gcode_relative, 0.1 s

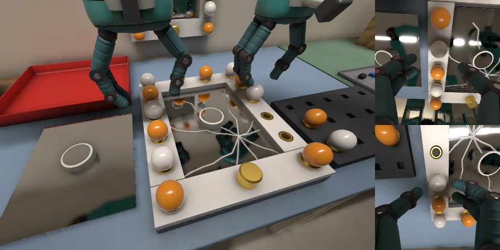R 443 -198 93, 0 0 -100, -11 99 0, 46, tips 0 -32 145, 12 31 146, -12 31 146. L 405 14 101, 0 0 -100, 10 -99 0, 64, tips 0 41 146, 12 -40 147, -12 -40 147. Base. Head -9 46. Camera 187 -13 242, 69 -11 -72, -16 -99 0

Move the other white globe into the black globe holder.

T1 G91 G1 X-0.2 Y-0.4 Z-4.6 A-0.3 B0.1 C0.0 S45.9
T2 G91 G1 X0.0 Y0.0 Z0.0 A0.0 B0.0 C0.0 S64.2
